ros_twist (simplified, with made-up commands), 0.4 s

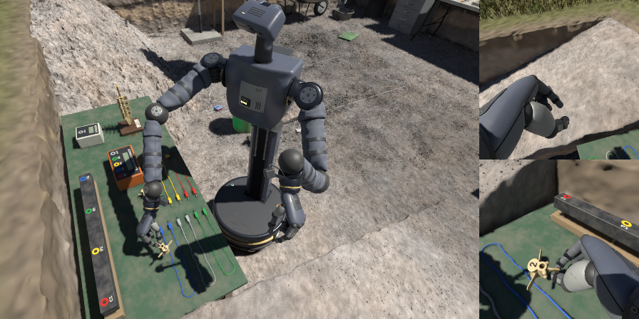R 714 -99 818, 9 49 -87, 98 -18 0, 0, tips 15 39 124, 16 54 125, 6 44 67, -10 40 60, -21 40 54. L 608 330 1127, 44 -26 -86, -46 -89 3, 8, tips 15 -30 124, 16 -63 125, 6 -44 74, -10 -40 66, -21 -39 60. Base. Camera 992 396 1831, -62 -31 -72, -48 87 4

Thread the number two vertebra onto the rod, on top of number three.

right_twist: {linear: {x: 0.000, y: -0.001, z: 0.154}, angular: {x: 0.00, y: 0.00, z: 0.00}}
right_gripper: {position: 0.000}
right_thumb: {thumb_x: 0.000, thumb_y: 0.000, thumb_z: 0.000}
right_index: {index_x: 0.000, index_y: 0.000, index_z: 0.000}
right_middle: {middle_x: 0.000, middle_y: 0.000, middle_z: -0.005}
right_ring: {ring_x: 0.000, ring_y: 0.002, ring_z: -0.004}
right_little: {little_x: -0.001, little_y: 0.003, little_z: -0.005}
left_twist: {linear: {x: 0.000, y: 0.000, z: 0.000}, angular: {x: 0.00, y: 0.00, z: 0.00}}
left_gripper: {position: 0.008}
left_thumb: {thumb_x: 0.000, thumb_y: 0.000, thumb_z: 0.000}
left_index: {index_x: 0.000, index_y: 0.000, index_z: 0.000}
left_middle: {middle_x: 0.000, middle_y: 0.000, middle_z: 0.000}
left_ring: {ring_x: 0.000, ring_y: 0.000, ring_z: 0.000}
left_little: {little_x: 0.000, little_y: 0.000, little_z: 0.000}
cmd_vel: {linear: {x: 0.000, y: 0.000}, angular: {z: 0.000}}
